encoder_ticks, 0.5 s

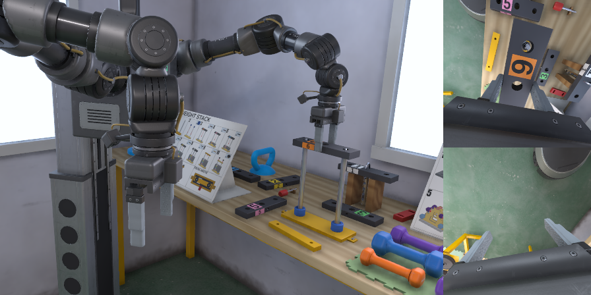R joints -13 110 7 117 -75 14 122, 355 -550 1015, 0 0 -100, 0 100 0, 110. L joints 109 0 -121 61 -72 32 116, 634 91 1019, 0 0 -100, 57 82 0, 56. Torso joints 743. Base. Camera 604 -1134 1308, -22 94 -25, 97 24 3
1898,3296,2128,3375,1193,2207,3435,110,3294,2045,671,2742,1231,2407,3367,56,743,0,0,2048

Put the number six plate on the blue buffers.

1906,3293,2125,3377,1189,2206,3435,110,3237,2052,664,2770,1277,2334,3404,46,743,0,0,2048
